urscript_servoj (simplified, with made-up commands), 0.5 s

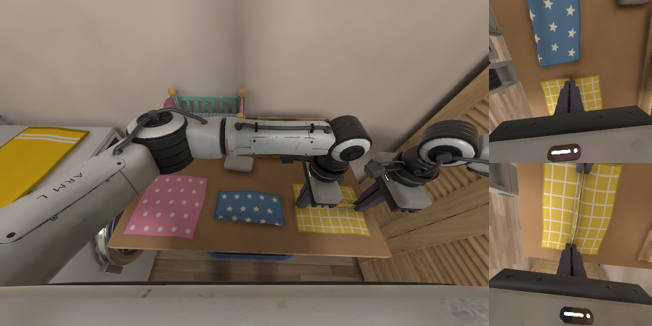R joints 109 78 -123 127 -96 77 -37, 338 -336 13, 0 -1 -100, 100 -6 0, 3. L joints 80 -17 -90 74 80 -90 -1, 348 -169 13, 0 0 -100, 100 -5 0, 3. Torso joints 390. Base. Head 0 52. Camera 145 0 464, 62 0 -79, 0 -100 0
right: servoj([1.9019, 1.3606, -2.1385, 2.2219, -1.6714, 1.3381, -0.6543])
right: rq_move(250)
left: servoj([1.3931, -0.3000, -1.5765, 1.2975, 1.3910, -1.5743, -0.0193])
left: rq_move(250)
set_torso([0.390])
set_base([0.000, 0.000, 0.0000])
set_head([-0.0004, 0.9081])

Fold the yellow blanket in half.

right: servoj([1.9587, 1.3658, -2.0701, 2.2191, -1.5903, 1.4159, -0.6793])
right: rq_move(255)
left: servoj([1.4490, -0.2934, -1.5198, 1.3046, 1.4195, -1.6269, -0.0357])
left: rq_move(255)
